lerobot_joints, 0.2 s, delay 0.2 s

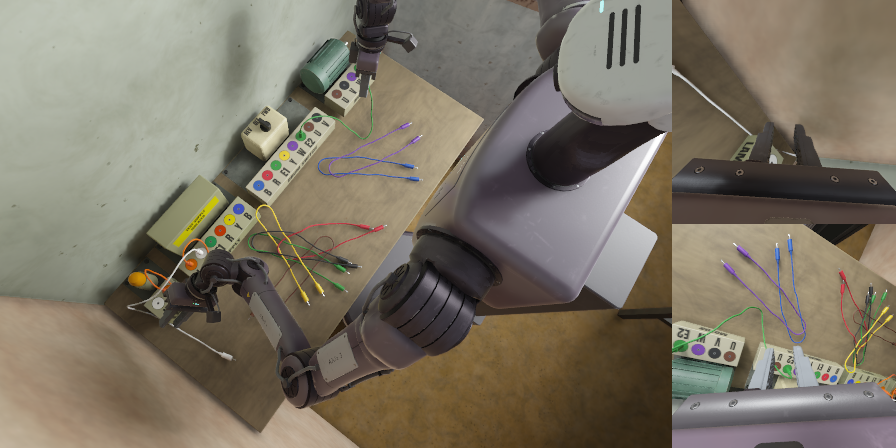R joints 94 54 -108 105 -71 13 115, 426 -203 1091, -14 21 -97, -43 87 25, 24. L joints 10 40 -40 74 60 -72 -61, 464 535 955, 18 83 -54, 56 36 75, 26. Torso joints 928. Base. Camera 173 327 1939, 11 -23 -97, -80 -59 5
{"right_j1.pos": 94.4, "right_j2.pos": 53.7, "right_j3.pos": -107.7, "right_j4.pos": 105.5, "right_j5.pos": -71.2, "right_j6.pos": 12.7, "right_j7.pos": 115.2, "right_grip.pos": 21, "left_j1.pos": 9.7, "left_j2.pos": 39.7, "left_j3.pos": -40.4, "left_j4.pos": 73.8, "left_j5.pos": 60.3, "left_j6.pos": -72.0, "left_j7.pos": -61.0, "left_grip.pos": 24, "t1.pos": 927.9, "forward.pos": 0.0, "left.pos": 0.0, "turn_left.pos": 0.0}

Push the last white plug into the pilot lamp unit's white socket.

{"right_j1.pos": 94.4, "right_j2.pos": 53.8, "right_j3.pos": -107.7, "right_j4.pos": 105.6, "right_j5.pos": -71.2, "right_j6.pos": 12.7, "right_j7.pos": 115.2, "right_grip.pos": 21, "left_j1.pos": 7.0, "left_j2.pos": 29.7, "left_j3.pos": -12.1, "left_j4.pos": 70.9, "left_j5.pos": 47.3, "left_j6.pos": -77.3, "left_j7.pos": -57.2, "left_grip.pos": 27, "t1.pos": 928.0, "forward.pos": 0.0, "left.pos": -0.2, "turn_left.pos": 0.0}
